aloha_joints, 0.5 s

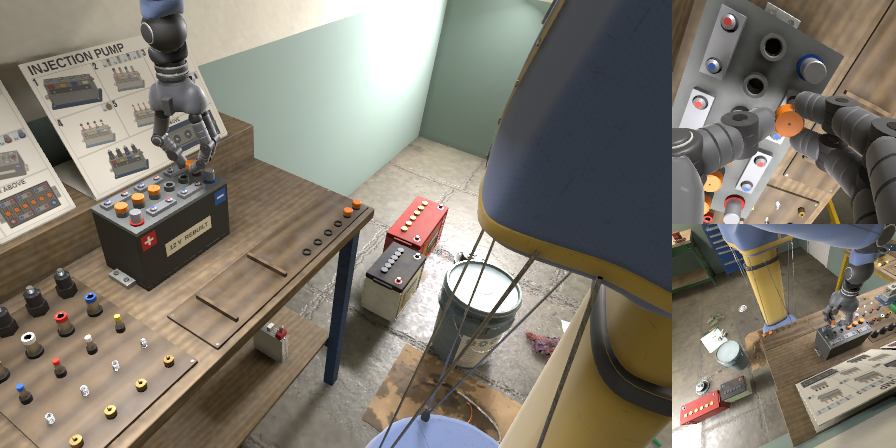R joints 95 15 -112 91 -71 7 -30, 765 26 1044, -7 -2 -100, -96 -28 7, 11, tips 0 -17 175, 15 17 178, -15 16 177. Torso joints 915. Base. Camera 167 704 1565, 28 -74 -61, -91 -41 9
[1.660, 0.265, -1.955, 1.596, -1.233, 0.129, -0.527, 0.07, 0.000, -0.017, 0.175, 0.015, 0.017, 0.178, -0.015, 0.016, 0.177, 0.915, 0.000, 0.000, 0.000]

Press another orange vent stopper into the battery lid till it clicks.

[1.634, 0.184, -1.978, 1.452, -1.202, 0.145, -0.589, 0.00, 0.000, 0.003, 0.166, 0.015, -0.001, 0.171, -0.015, 0.001, 0.171, 0.915, 0.000, 0.000, 0.000]
